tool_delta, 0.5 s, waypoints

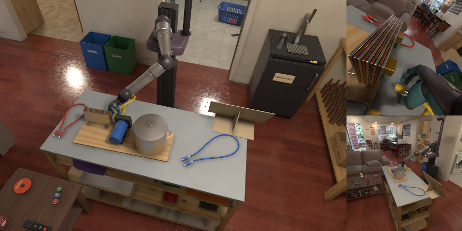R -384 1294 1154, 1 99 -13, -90 7 43, 34, tips 15 22 124, 24 71 126, 6 71 126, -10 40 66, -21 39 60. Base. Camera 1325, 3 75 66, 100 -4 0

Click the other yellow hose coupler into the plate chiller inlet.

R499500507500500500501t500500500i500500500m500500500r500499500l500500500 B500500500
